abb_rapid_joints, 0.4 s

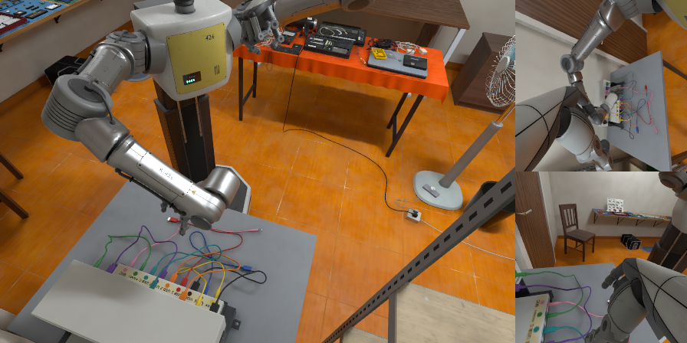R joints 96 54 -117 81 -65 100 40, 532 -347 208, 3 -43 -90, -100 -4 -1, 55, tips 11 3 134, 16 100 136, 6 48 80, -11 44 71. L joints 100 62 -41 134 106 -73 -3, 445 31 567, 50 0 -86, 13 99 8, 16, tips 16 -28 122, 17 -74 124, 7 -47 80, -11 -44 71. Torso joints 769. Base. Camera 998 -435 923, -50 42 -76, 60 80 4
T_ROB_R: MoveAbsJ [95.7,54.4,-117.4,81.1,-65.2,100.0,40.1], vmax, fine, tool0;
T_ROB_R: g_MoveTo 54.9;
T_ROB_R: Set_thumb [10.8,2.8,134.0];
T_ROB_R: Set_index [16.1,100.2,135.6];
T_ROB_R: Set_middle [6.2,47.5,80.2];
T_ROB_R: Set_ring [-11.1,43.8,71.0];
T_ROB_L: MoveAbsJ [100.2,61.7,-40.7,133.8,105.5,-73.1,-2.5], vmax, fine, tool0;
T_ROB_L: g_MoveTo 16.5;
T_ROB_L: Set_thumb [16.0,-27.8,122.1];
T_ROB_L: Set_index [17.4,-73.8,123.5];
T_ROB_L: Set_middle [7.0,-47.3,80.4];
T_ROB_L: Set_ring [-10.7,-43.6,71.1];
Set_torso [768.7];
Set_base [0.0,0.0,0.0];

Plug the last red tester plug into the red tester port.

T_ROB_R: MoveAbsJ [89.4,57.9,-117.1,83.1,-49.7,90.1,64.3], vmax, fine, tool0;
T_ROB_R: g_MoveTo 32.0;
T_ROB_R: Set_thumb [14.1,19.0,122.8];
T_ROB_R: Set_index [16.2,83.8,124.8];
T_ROB_R: Set_middle [6.2,47.4,80.2];
T_ROB_R: Set_ring [-11.1,43.8,71.1];
T_ROB_L: MoveAbsJ [100.1,61.7,-40.7,134.1,105.4,-73.0,-2.4], vmax, fine, tool0;
T_ROB_L: g_MoveTo 16.6;
T_ROB_L: Set_thumb [15.7,-27.3,122.3];
T_ROB_L: Set_index [17.2,-74.3,123.5];
T_ROB_L: Set_middle [7.0,-47.3,80.5];
T_ROB_L: Set_ring [-10.7,-43.7,70.3];
Set_torso [770.3];
